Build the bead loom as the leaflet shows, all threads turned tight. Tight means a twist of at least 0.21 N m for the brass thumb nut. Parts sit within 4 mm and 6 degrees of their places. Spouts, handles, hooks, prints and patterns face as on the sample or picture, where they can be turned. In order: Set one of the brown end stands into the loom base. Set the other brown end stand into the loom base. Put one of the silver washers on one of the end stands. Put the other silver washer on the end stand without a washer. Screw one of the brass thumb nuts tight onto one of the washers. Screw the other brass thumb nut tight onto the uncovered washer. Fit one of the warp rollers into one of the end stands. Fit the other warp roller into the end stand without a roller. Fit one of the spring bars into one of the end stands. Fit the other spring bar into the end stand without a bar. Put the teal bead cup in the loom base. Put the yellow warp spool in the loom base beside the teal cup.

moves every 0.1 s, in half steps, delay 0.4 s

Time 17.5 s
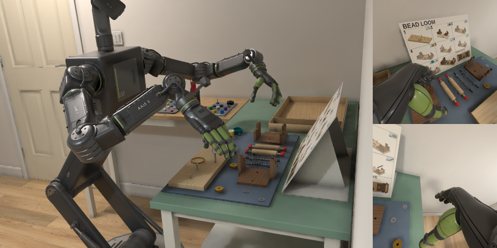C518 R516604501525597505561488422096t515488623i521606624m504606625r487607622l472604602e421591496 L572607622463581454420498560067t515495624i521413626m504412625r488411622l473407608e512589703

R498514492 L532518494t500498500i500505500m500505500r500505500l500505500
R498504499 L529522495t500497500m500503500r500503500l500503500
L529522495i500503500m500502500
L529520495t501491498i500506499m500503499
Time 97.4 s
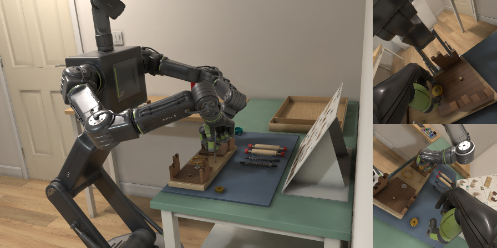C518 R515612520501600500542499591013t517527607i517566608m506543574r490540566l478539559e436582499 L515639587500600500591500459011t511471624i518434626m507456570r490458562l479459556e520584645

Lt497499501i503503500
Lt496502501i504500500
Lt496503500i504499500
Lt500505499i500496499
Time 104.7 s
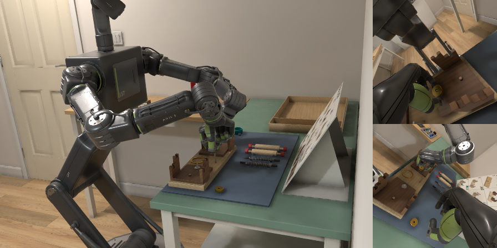C518 R515612520501600500542499591013t517527607i517566608m506543574r490540566l478539559e436582499 L515639587500600500591500459013t516472624i515434625m507456570r490458562l479459556e520584645

Lt497484496i505515495
Lt498484497i504516496
Lt499483497i502516496
Lt501484498i500516496
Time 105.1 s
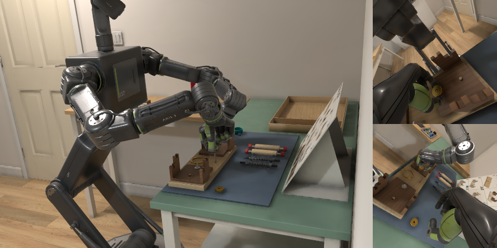C518 R515612520501600500542499591013t517527607i517566608m506543574r490540566l478539559e436582499 L515639587500600500591500459011t513472624i517435626m507456570r490458562l479459556e520584645

Lt503485497i498516495
Lt497500500i503501499
Lt496503500i504498500
Lt497504500i502497500
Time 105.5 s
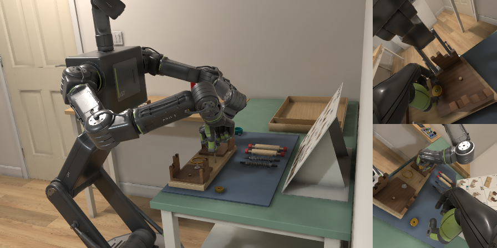C518 R515612520501600500542499591013t517527607i517566608m506543574r490540566l478539559e436582499 L515639587500600500591500459005t504467624i527438626m507456570r490458562l479459556e520584645

Lt502507500i497495500
Lt510508500i490493500
Lt515507500i485493500
Lt513503500i487497500
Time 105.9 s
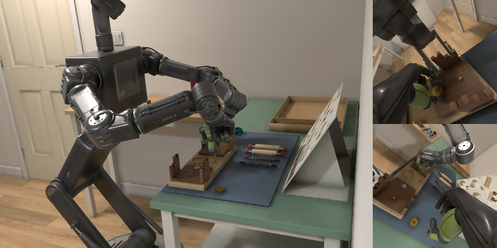C518 R515612520501600500542499591013t517527607i517566608m506543574r490540566l478539559e436582499 L515639587500600500591500459004t501467624i531439626m507456570r490458562l479459556e520584645

Lt508497499i493504499
Lt504489498i499511498
Lt502485497i501515497
Lt498486497i502515497
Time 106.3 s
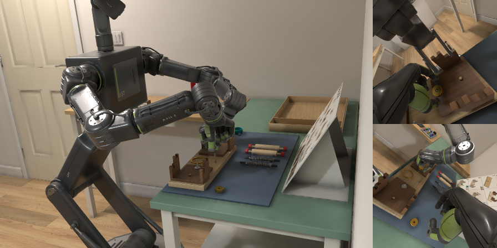C518 R515612520501600500542499591013t517527607i517566608m506543574r490540566l478539559e436582499 L515639587500600500591500459016t508474624i522432626m507456570r490458562l479459556e520584645

hold
Lt497487497i504515496
Lt497486497i504515496
Lt497485497i505515496
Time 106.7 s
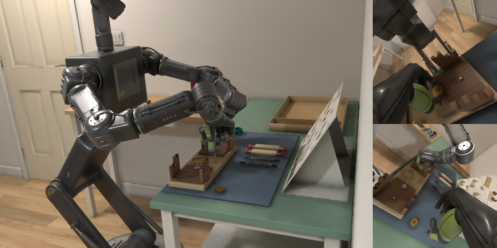C518 R515612520501600500542499591013t517527607i517566608m506543574r490540566l478539559e436582499 L515639587500600500591500459012t516472624i515434626m507456570r490458562l479459556e520584645

Lt498484497i504516495
Lt499483497i503516495
Lt500483497i501517495
hold
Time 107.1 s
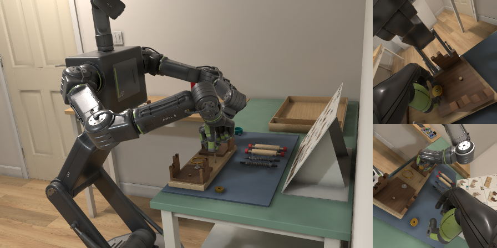C518 R515612520501600500542499591013t517527607i517566608m506543574r490540566l478539559e436582499 L515639587500600500591500459011t511471624i519435626m507456570r490458562l479459556e520584645

Lt497499500i503503500
Lt496502500i504500500
Lt496503501i504498500
Lt500505500i500496499
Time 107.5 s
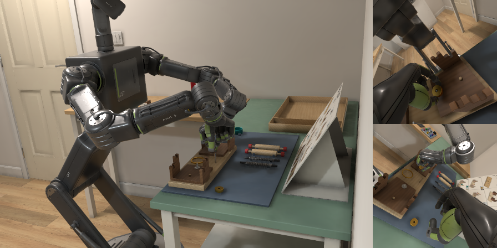C518 R515612520501600500542499591013t517527607i517566608m506543574r490540566l478539559e436582499 L515639587500600500591500459004t503466624i527438626m507456570r490458562l479459556e520584645

Lt507507500i493493500
Lt514508500i487493500
Lt515506500i485495500
Lt511500499i491501499
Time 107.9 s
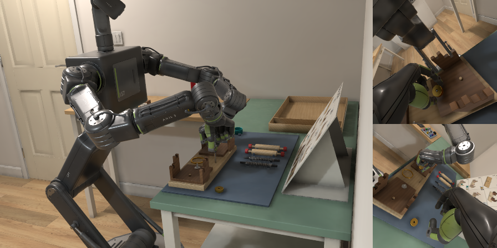C518 R515612520501600500542499591013t517527607i517566608m506543574r490540566l478539559e436582499 L515639587500600500591500459006t498468624i532438626m507456570r490458562l479459556e520584645

Lt505492498i496509498
Lt502485497i501515497
Lt498486497i502515497
hold
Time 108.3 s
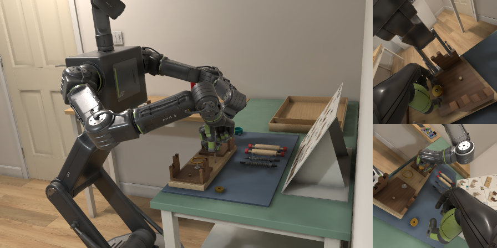C518 R515612520501600500542499591013t517527607i517566608m506543574r490540566l478539559e436582499 L515639587500600500591500459018t513476624i517431626m507456570r490458562l479459556e520584645

Lt497487497i503514497
Lt497486497i504515496
Lt497485497i505515496
Lt497484497i504516496
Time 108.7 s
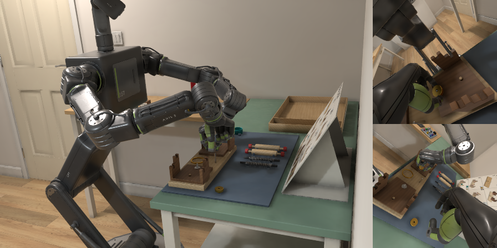C518 R515612520501600500542499591013t517527607i517566608m506543574r490540566l478539559e436582499 L515639587500600500591500459012t515472624i515434625m507456570r490458562l479459556e520584645

Lt499484497i503516496
Lt500483497i501517495
Li500517495
Lt497498500i503504499
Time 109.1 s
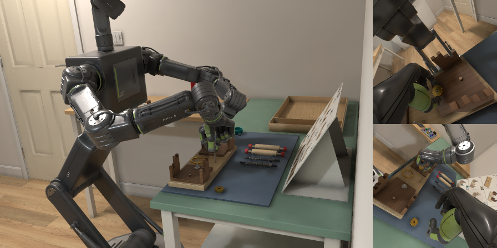C518 R515612520501600500542499591013t517527607i517566608m506543574r490540566l478539559e436582499 L515639587500600500591500459010t509470624i521435626m507456570r490458562l479459556e520584645

Lt497501501i504501500
Lt496503501i504498500
Lt498503500i501497500
Lt504506500i495494500
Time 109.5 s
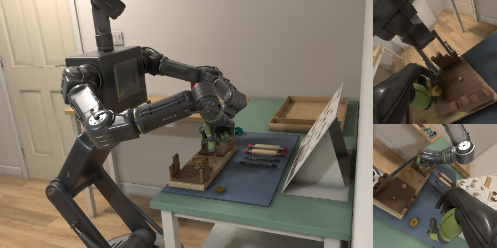C518 R515612520501600500542499591013t517527607i517566608m506543574r490540566l478539559e436582499 L515639587500600500591500459003t502466623i528439626m507456570r490458562l479459556e520584645

Lt512508500i489493500
Lt516507500i486494500
Lt513503499i489498499
Lt507495499i494505499
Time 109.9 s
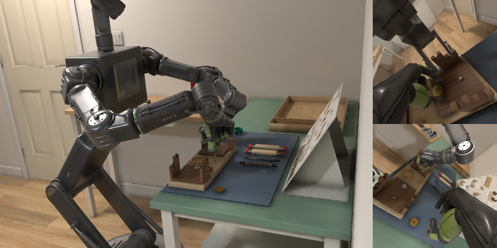C518 R515612520501600500542499591013t517527607i517566608m506543574r490540566l478539559e436582499 L515639587500600500591500459007t499469624i531437626m507456570r490458562l479459556e520584645

Lt503488498i499513498
Lt501484497i501516497
Lt498487497i502515497
Lt497487496i503514496
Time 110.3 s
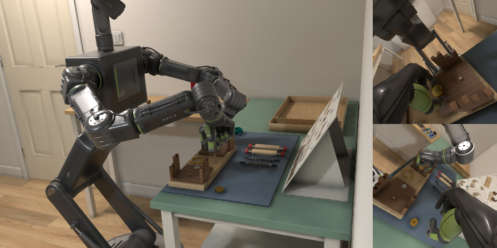C518 R515612520501600500542499591013t517527607i517566608m506543574r490540566l478539559e436582499 L515639587500600500591500459017t515475624i516431625m507456570r490458562l479459556e520584645

Lt497486496i504515496
Lt497486497i504515496
Lt497485497i504515496
Lt497484497i503516495
Lt498483497i502517495
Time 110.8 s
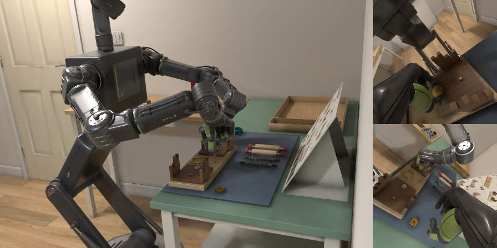C518 R515612520501600500542499591013t517527607i517566608m506543574r490540566l478539559e436582499 L515639587500600500591500459012t515472624i516434626m507456570r490458562l479459556e520584645

Lt500483497i501517495
hold
Lt496498500i503503500
Lt495502500i504499500
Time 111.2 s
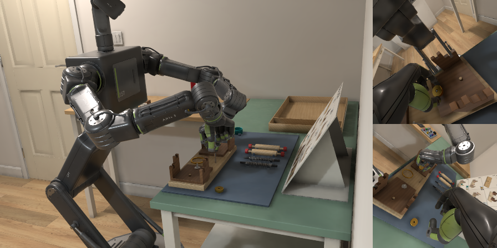C518 R515612520501600500542499591013t517527607i517566608m506543574r490540566l478539559e436582499 L515639587500600500591500459010t509470624i523435626m507456570r490458562l479459556e520584645

Lt496503500i503498500
Lt501505500i498495500
Lt509508500i491493500
Lt515508500i486493500
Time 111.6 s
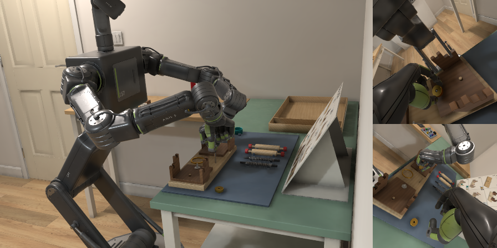C518 R515612520501600500542499591013t517527607i517566608m506543574r490540566l478539559e436582499 L515639587500600500591500459003t502466624i529439626m507456570r490458562l479459556e520584645

Lt515506500i487496500
Lt509498499i492502499
Lt504490498i497510498
Lt502484497i501516497
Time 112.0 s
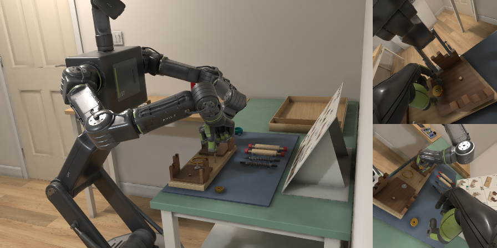C518 R515612520501600500542499591013t517527607i517566608m506543574r490540566l478539559e436582499 L515639587500600500591500459011t502471624i528434626m507456570r490458562l479459556e520584645

Lt498486497i502515497
hold
Lt497487497i503514496
Lt497486497i504515496
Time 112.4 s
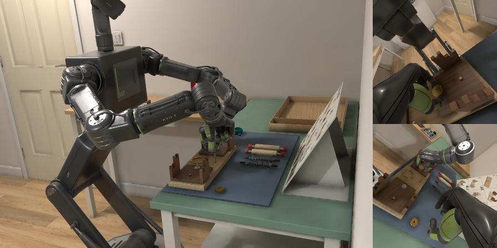C518 R515612520501600500542499591013t517527607i517566608m506543574r490540566l478539559e436582499 L515639587500600500591500459014t516473623i515433625m507456570r490458562l479459556e520584645

Lt497485497i505515496
Lt497484497i505516496
Lt498483497
Lt499483497i501517495
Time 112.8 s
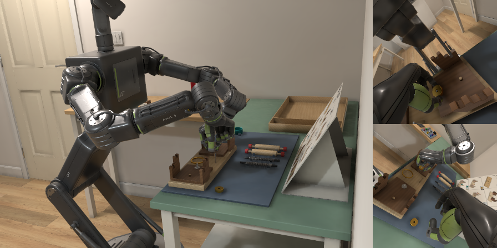C518 R515612520501600500542499591013t517527607i517566608m506543574r490540566l478539559e436582499 L515639587500600500591500459011t514471624i516434626m507456570r490458562l479459556e520584645

Li499517495
Lt496498500i503504500
Lt496501500i504501500
Lt496502500i504499499
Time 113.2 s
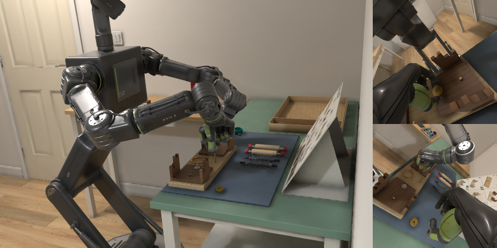C518 R515612520501600500542499591013t517527607i517566608m506543574r490540566l478539559e436582499 L515639587500600500591500459008t507469624i524436626m507456570r490458562l479459556e520584645

Lt499504500i501497499
Lt505507500i494494500
Lt512508500i487492500
Lt515506500i485494500
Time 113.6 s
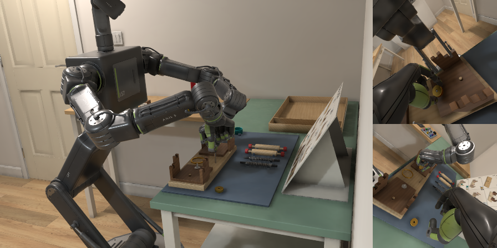C518 R515612520501600500542499591013t517527607i517566608m506543574r490540566l478539559e436582499 L515639587500600500591500459005t500467624i531439626m507456570r490458562l479459556e520584645

Lt512501499i490499499
Lt507494499i496507499
Lt503487498i500514498
Lt501485497i501516497
